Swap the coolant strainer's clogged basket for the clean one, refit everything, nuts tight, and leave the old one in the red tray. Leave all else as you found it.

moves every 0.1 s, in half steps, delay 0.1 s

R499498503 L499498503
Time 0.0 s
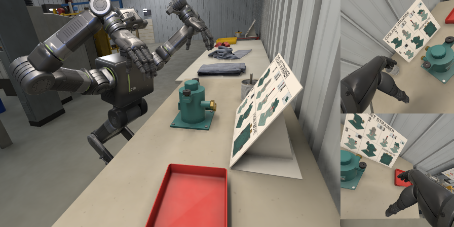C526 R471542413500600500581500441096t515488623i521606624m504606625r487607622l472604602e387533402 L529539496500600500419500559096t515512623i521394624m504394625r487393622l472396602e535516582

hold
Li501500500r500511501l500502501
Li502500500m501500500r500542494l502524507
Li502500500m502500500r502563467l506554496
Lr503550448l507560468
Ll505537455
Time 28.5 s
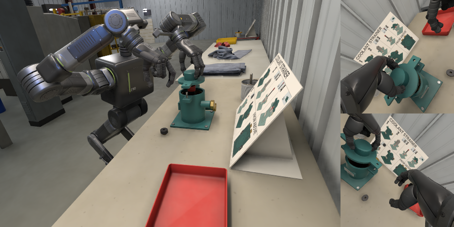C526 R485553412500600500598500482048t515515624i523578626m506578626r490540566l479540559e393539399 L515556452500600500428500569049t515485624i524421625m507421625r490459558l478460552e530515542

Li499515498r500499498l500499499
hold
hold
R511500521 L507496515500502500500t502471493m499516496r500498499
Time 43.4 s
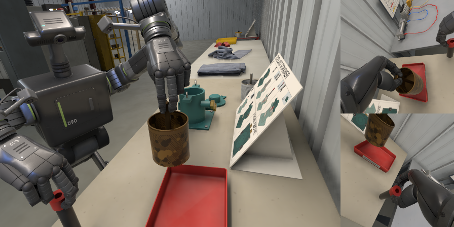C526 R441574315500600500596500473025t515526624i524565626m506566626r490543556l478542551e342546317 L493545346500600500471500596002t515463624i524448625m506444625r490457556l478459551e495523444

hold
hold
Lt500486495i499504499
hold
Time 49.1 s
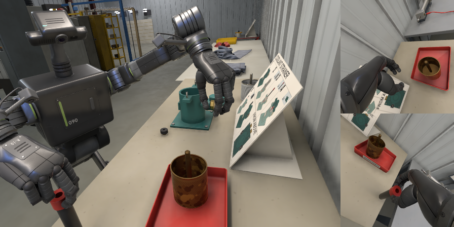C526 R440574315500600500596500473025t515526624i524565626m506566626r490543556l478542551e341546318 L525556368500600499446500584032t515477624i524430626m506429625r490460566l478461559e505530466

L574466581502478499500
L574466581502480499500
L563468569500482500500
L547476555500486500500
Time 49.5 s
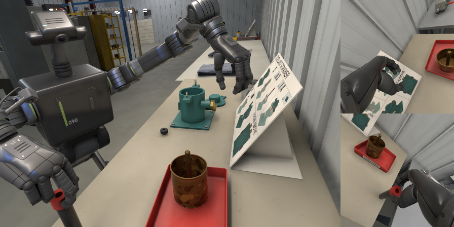C526 R441574315500600500596500473025t515526624i524565626m506566626r490543556l478542551e341546318 L540549384500600500434500575032t515477624i524430626m506429625r490460566l478461559e506529474

L527484535500492500500
L511492517
L500496504
hold
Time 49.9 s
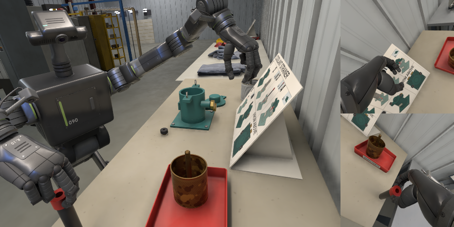C526 R441574315500600500596500473025t515526624i524565626m506566626r490543556l478542551e341546318 L546547390500600500430500571032t515477624i524430626m506429625r490460566l478461559e506530476

hold
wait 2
L497498499
R497496502
hold
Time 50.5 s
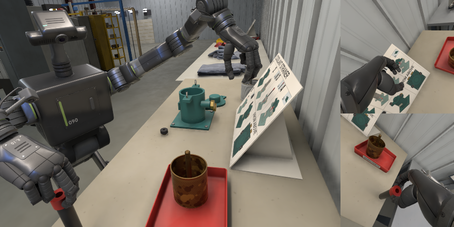C526 R440574315500600500596500473025t515526624i524565626m506566626r490543556l478542551e341546318 L545547389500600500430500572032t515477624i524430626m506429625r490460566l478461559e506529476

hold
Rt504531489i497480493m500485493 L498496504
hold
B499502500
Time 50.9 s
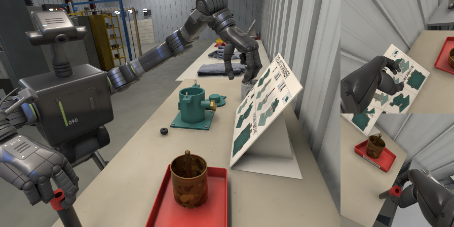C526 R440574315500600500596500473025t515525624i525564626m507566625r490543556l478542551e341546318 L545547389500600500430500572032t515477624i524430626m506429625r490460566l478461559e506529476

B498509502
R499494503 B496519504
B493529506
B490539508
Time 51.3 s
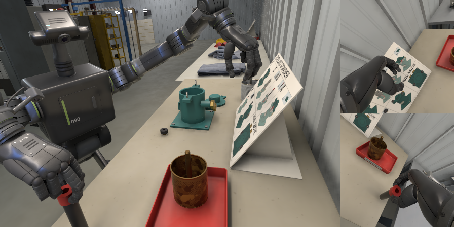C526 R445574321500600501597500474025t515525624i525564626m507566625r490543556l478542551e346546324 L549546396500600500429500571032t515477624i524430626m506429625r490460566l478461559e509530484

B489547511
B487554512
B486558513
B485563513
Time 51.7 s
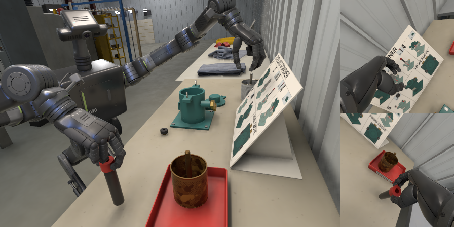C526 R461574344500600500598500478025t515525624i525564626m507566625r490543556l478542551e362546343 L563547423500600500427500568032t515477624i524430626m506429625r490460566l478461559e519530508

B484564514
B483567515
B484565514
B485563514
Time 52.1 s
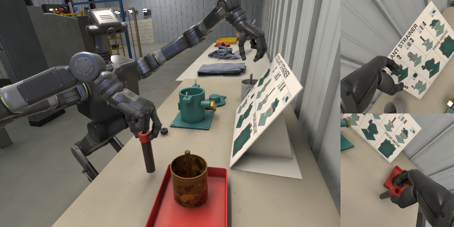C526 R480574373500600500598500482025t515525624i525564626m507566625r490543556l478542551e380546367 L578546457500600500424500565032t515477624i524430626m506429625r490460566l478461559e531529539

B486559513
B487553512
B488547510
B490539508
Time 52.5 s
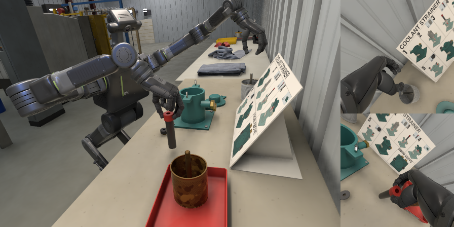C526 R494574398500600500599500486025t515525624i525564626m507566625r490543556l478542551e395546388 L589547485500600499422500562032t515477624i524430626m506429625r490460566l478461559e539529565

B493530506
B495521505
B498511503
hold
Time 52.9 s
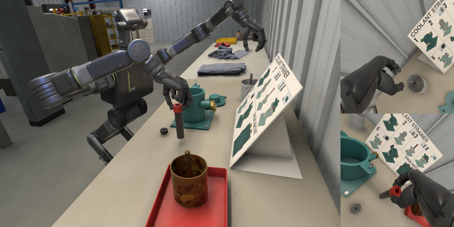C526 R500574408500600500599500487025t516525624i525564626m507566625r490543556l478542551e401546397 L594547497500600499421500561032t515477624i524430626m506429625r490460566l478461559e542529576

hold
hold
hold
hold
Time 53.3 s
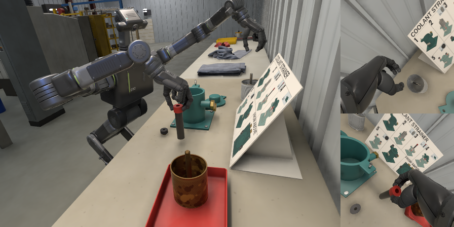C526 R500574407500600500599500487025t516525624i525564626m507566625r490543556l478542551e401546397 L593546496500600500421500561032t515477624i524430626m506429625r490460566l478461559e542529576

hold
hold
Rt505532488i496480492m499486494
hold
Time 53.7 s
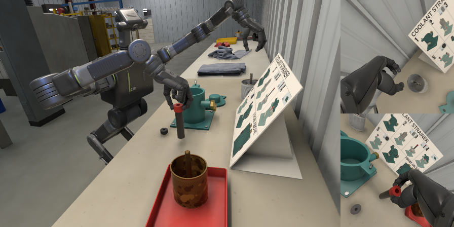C526 R500574408500600500599500487025t516525624i525564626m507566625r490543556l478542551e401546397 L594547496500600500421500561032t515477624i524430626m506429625r490460566l478461559e542529576

hold
L499510498t500498500i500504500m500503500
L498526494i500502500m500501500
L500550496t500493499i499505499m500503499r500500499l500500499
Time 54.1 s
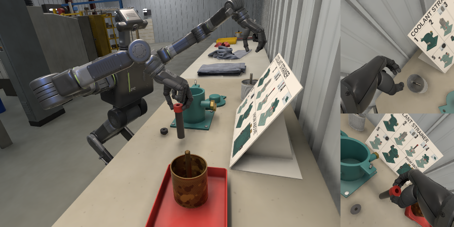C526 R500574408500600500599500487025t516525624i525564626m507565625r490543556l478542551e401546397 L594549495500600500421500561029t515475624i524432626m506431625r490460566l478461559e543531576

L499566498t500497500i500501500m500502500r500500501l500500501
L499582503t500497499i500503499m500502499r499500500l501500500
L499590503500502500500t500501501i500499500m501501501r500500501l501500501e510536522
L498588504t500498500i500502500m500501500e507530519
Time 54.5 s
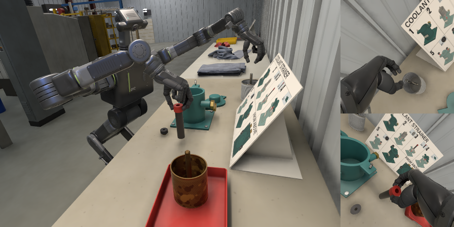C526 R500574408500600500599500487025t516525624i525564626m507565625r490543556l478542551e401546397 L594565495500600500421500561022t515472623i524435625m506433625r490460566l479461559e545538581

L497574502t501491498i499504499m500504499r500500497l500500498
L498554501t500501500i500499500m500501500r499500500l500501500
L498536501m500499501r500500501l500500501
L498518501m500498501l500500501
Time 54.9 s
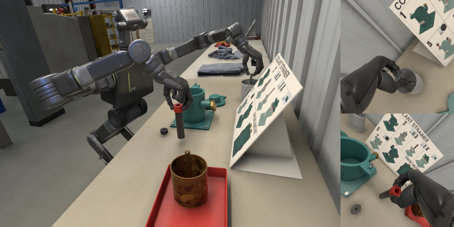C526 R500574408500600500599500487025t516525624i525564626m507565625r490543556l478542551e401546397 L594578495500600500421500562021t515470624i523435625m506435625r490460566l479461559e546542583

hold
hold
hold
Lt500498500i500502500m500503500
Lt500496500i500504500m500505500
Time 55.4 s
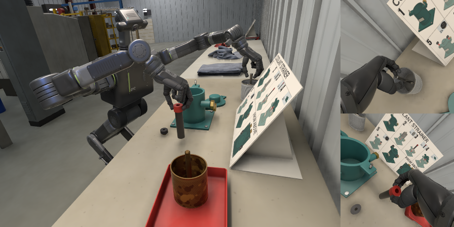C526 R500574408500600500599500487025t516525624i525564626m507565625r490543556l478542551e401546397 L594579495500600500421500562024t515472624i524434625m506434625r490460566l479461560e546543583

Lm500505500
Lt500497500i500504500m500505500
Lt500497500i500504500m500505500
Li500504501m500505500
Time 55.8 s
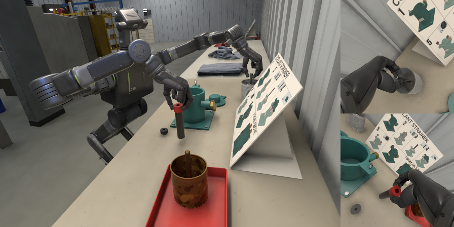C526 R500574408500600500599500487025t516525624i525564626m507565625r490543556l478542551e401546397 L594579495500600500421500562014t515468624i524439625m506440626r490460566l479461560e546543583

Lt500497500i500504500m500506499
Lt500497501i500505500m500500499
L498498504t500499500i500506499
Lt500502500i500505500
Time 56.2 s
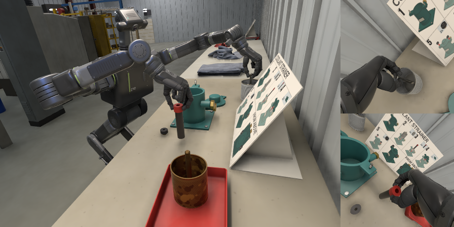C526 R500574408500600500599500487025t516525624i525564626m507565625r490543556l478542551e401546397 L594579495500600500421500562008t515466625i524444626m506442626r490460566l479461560e546543583

Lt500496499i500501499m500502499
Lt500491498i499503499m500505499r500500498l500500499
Lt501486496i498504498m500507498r500500497l501500497
Li498505498r500500497
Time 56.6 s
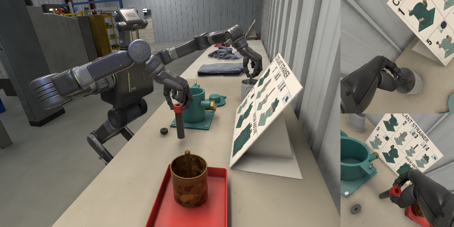C526 R500574408500600500599500487025t516525624i525564626m507565625r490543556l478542551e401546397 L594579495500600500421500562005t515464624i524446625m506442625r490460565l478461559e546543583

L498496501i499505498m499507497r500500497l501499497
L498486501r500500497
L497472502r500500497l500500498
Rt503532488m500487495 L492450498t500488496i499505498m500508496r500500497l500500498
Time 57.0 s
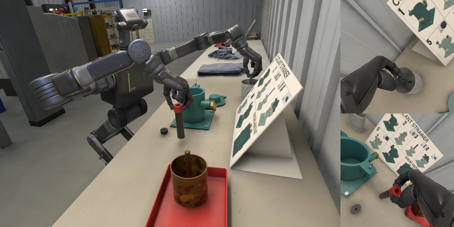C526 R500574408500600500599500487025t516525624i525564626m507565625r490543556l478542551e401546397 L594578495500600500421500562003t516463624i524447625m506442626r490460561l479460555e546542583

L480436491499504498500t500487496l500500498
L458432479499510498500t500485495i498506498m500509496r500499497l500499498
L439440468500514500500t500484494i498506497l500499498e493468478
L423444459500518500500m500510495e493466474
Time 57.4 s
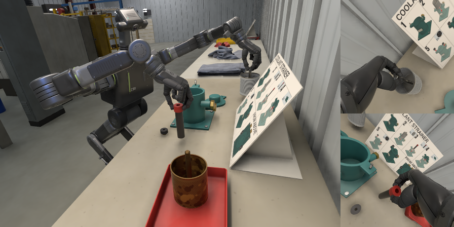C526 R500574408500600500599500487025t516525624i525564626m508566626r490543556l478542551e401546397 L588566492500600499424500565003t516463624i523447625m506442625r490459558l479460553e545537580

L418446458500520500500r499499499l500499499e493470474
L414444455500520500500e492470469
L414444455500520500500e491468463
L414444455500520500500i499506498r500499499l500500499e488466463
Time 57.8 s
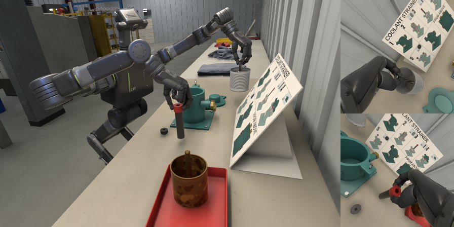C526 R500574408500600500599500487025t516525624i525564626m508566626r490543556l478542551e401546397 L572556482500600500434500575003t516462624i523447624m507442626r490458557l478458551e543530575

L415446457500520500500
L414444455500520500500
L415446457501520502500
L415444457500522500500
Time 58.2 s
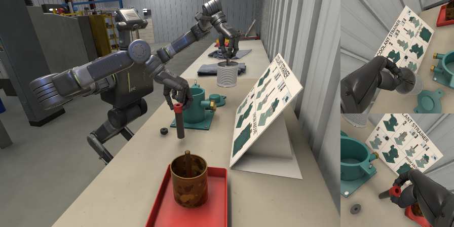C526 R500574408500600500599500487025t516525624i525564626m508566626r490543556l478542551e401546397 L554546473501600500445500584002t516462624i524448625m507442626r490458556l478458551e540524566

L415444457498522501500
L414448455498520501500e475468450
L413452454500520500500e470466446
L410468453500522500500e472474449
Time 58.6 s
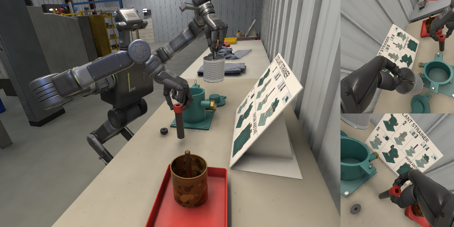C526 R500574408500600500599500487025t516525624i525564626m508566626r490543556l478542551e401546397 L537535463500600500458500591002t516462624i524448625m507442626r490458556l478458551e535517556

L411488455500522500500
L419508459498520501500
L432520468498516501500
L454530480498512501500
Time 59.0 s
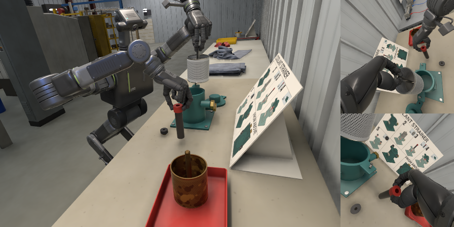C526 R500574407500600500599500487025t516525624i525564626m508566626r490543556l478542551e401546397 L520534453500600500472500596002t516462624i524448625m507442626r490458556l478458551e532516547

Rt505532488i495480492 L475532490i498504498m499511494r500499500
L492520498
L497506502500500500500
Ri498481493
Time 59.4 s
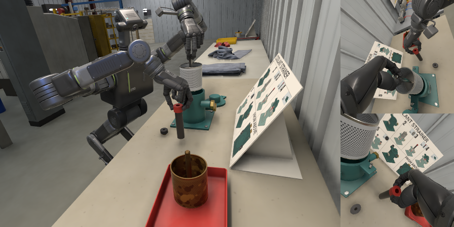C526 R500574407500600500599500487025t517525625i522565626m507565625r490543556l478542551e401546397 L515540451500600500476500597003t516462624i523447625m507442625r490457556l478458551e533518546

hold
hold
hold
hold
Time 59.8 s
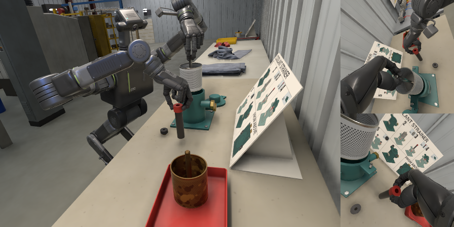C526 R500574407500600500599500487025t518525625i524565626m508565625r490543556l478542551e401546397 L515540451500600500476500597003t516462624i523447625m507442625r490457556l478458551e533518546

L502496506
Rt502532488i497480493
hold
hold
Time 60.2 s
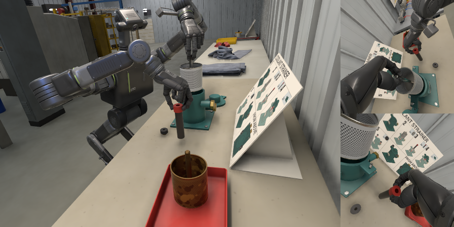C526 R500574407500600500599500487025t518525625i524565626m508565625r490543556l478542551e401546397 L515540451500600500476500597003t516462624i523447625m507442625r490457556l478458551e533518546

L496504505
L494512506
L496520505e504504502
L498520504e504504502
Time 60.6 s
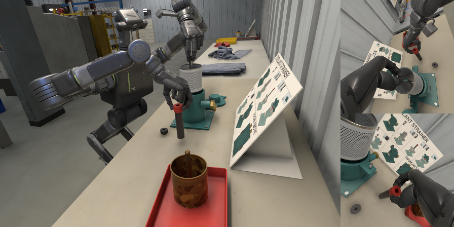C526 R500574407500600500599500487025t517525625i524565626m508565625r490543556l478542551e401546397 L515542451500600500476500597003t516462624i523447625m507442625r490457556l478458551e534519546

L498518504t499485495i499504499m499512494e504506500
L499516503e506508501
Rt501532488 L499510503
hold
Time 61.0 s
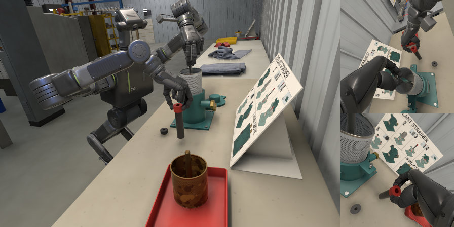C526 R500574407500600500599500487025t517525625i524565626m508565625r490543556l478542551e401546397 L515547451500600500476500597003t515462624i523447625m507442625r490457556l478458551e535520547

hold
hold
hold
L499516506
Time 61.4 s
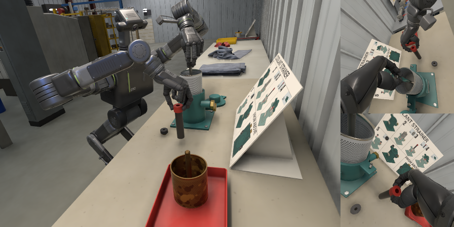C526 R500574407500600500599500487025t515525624i524564626m508566626r490543556l478542551e401546397 L515547451500600500476500597003t515462624i523447625m507442625r490457556l478458551e535520547

L500540507
L500562507
L500570507
L497572507e515524505
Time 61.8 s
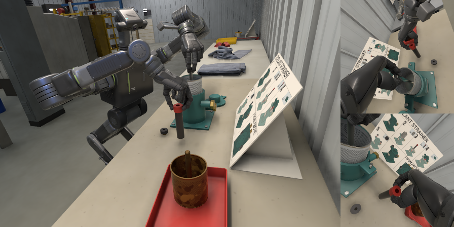C526 R500574407500600500599500487025t515525624i524564626m508566626r490543556l478542551e401546397 L515557452500600500476500597003t515462624i523447625m507442625r490457556l478458551e538525548

L498568508
L497552507
L499534506
Rt504532488 L498514504
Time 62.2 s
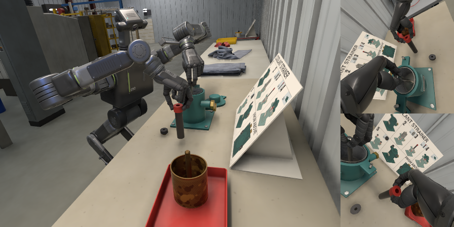C526 R500574407500600500599500487025t515525624i524564626m508566626r490543556l478542551e401546397 L514570452500600500476500597003t515463624i523447625m507442625r490457556l478458551e540529549

hold
hold
L499500503t500492498i500502500m499507497
Lt501500500i500501500m500501500
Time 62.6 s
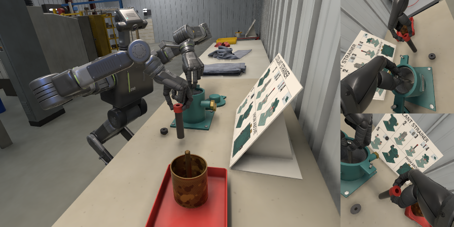C526 R500574407500600500599500487025t515525624i524564626m508566626r490543556l478542551e401546397 L514571452500600500476500597004t516463625i524447625m506442626r490457556l478458551e540529549

Lt500501500i500499500m500499500
Lt500501500i500498500m500498500
Lt500502500i500497500m500498500
Lt500502500i500497500m500497500
Lt500508500i500489500m500492500r500502503l500501503
